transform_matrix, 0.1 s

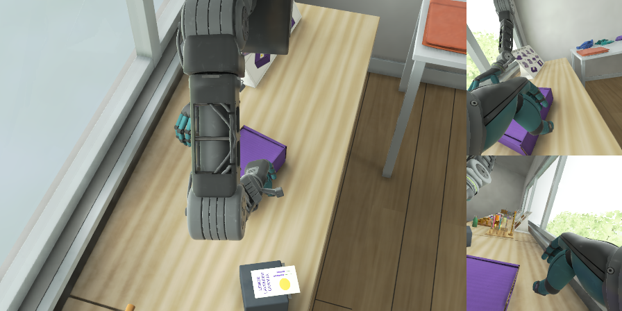R 166 -40 131, 1 55 -83, 62 65 44, 50, tips 15 14 124, 21 79 126, 4 79 125, -13 80 122. L -65 113 153, -34 -23 -91, -16 97 -18, 33, tips 15 -23 124, 21 -70 125, 4 -72 126, -13 -72 122. Base. Camera -102 1045 1455, 9 -61 -78, -99 -12 -2
right matrix: -0.788 0.616 0.012 0.166 0.518 0.651 0.555 -0.040 0.334 0.443 -0.832 0.131; gripper: 0.050; thumb: 0.015 0.014 0.124; index: 0.021 0.079 0.126; middle: 0.004 0.079 0.125; ring: -0.013 0.080 0.122
left matrix: -0.928 -0.161 -0.337 -0.065 -0.086 0.970 -0.226 0.113 0.364 -0.181 -0.914 0.153; gripper: 0.033; thumb: 0.015 -0.023 0.124; index: 0.021 -0.070 0.125; middle: 0.004 -0.072 0.126; ring: -0.013 -0.072 0.122
base: 0.000 0.000 0.000

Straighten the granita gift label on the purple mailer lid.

right matrix: -0.788 0.616 0.013 0.166 0.518 0.651 0.555 -0.040 0.333 0.443 -0.832 0.131
left matrix: -0.896 -0.173 -0.409 -0.084 -0.055 0.957 -0.284 0.149 0.441 -0.232 -0.867 0.158; gripper: 0.028; thumb: 0.015 -0.026 0.124; index: 0.021 -0.067 0.125; middle: 0.004 -0.069 0.125; ring: -0.013 -0.069 0.121
